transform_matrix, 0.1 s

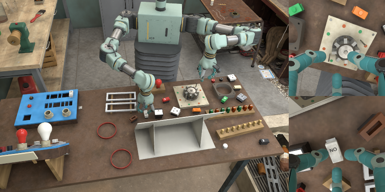R 561 -35 858, -1 -1 -100, -54 -84 1, 31, tips 0 -24 145, 20 11 145, -20 12 145. L 390 292 1001, 0 0 -100, 89 -45 0, 42, tips 0 29 147, 25 -14 146, -25 -14 147. Base. Camera 1418 45 1903, -68 -7 -73, -11 99 1
right matrix: 0.840 -0.543 -0.013 0.561 -0.543 -0.840 -0.007 -0.035 -0.007 0.013 -1.000 0.858; gripper: 0.031; thumb: 0.000 -0.024 0.145; index: 0.020 0.011 0.145; middle: -0.020 0.012 0.145
left matrix: 0.447 0.894 0.003 0.390 0.894 -0.447 0.000 0.292 0.001 0.003 -1.000 1.001; gripper: 0.042; thumb: 0.000 0.029 0.147; index: 0.025 -0.014 0.146; middle: -0.025 -0.014 0.147
base: 0.000 0.000 0.000

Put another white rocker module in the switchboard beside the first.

right matrix: 0.514 -0.858 -0.008 0.568 -0.858 -0.514 -0.002 -0.031 -0.002 0.008 -1.000 0.857; gripper: 0.038; thumb: 0.000 -0.026 0.146; index: 0.024 0.014 0.147; middle: -0.023 0.013 0.147
left matrix: 0.447 0.895 0.003 0.390 0.895 -0.447 0.001 0.292 0.002 0.002 -1.000 1.001; index: 0.026 -0.014 0.147; middle: -0.026 -0.014 0.147
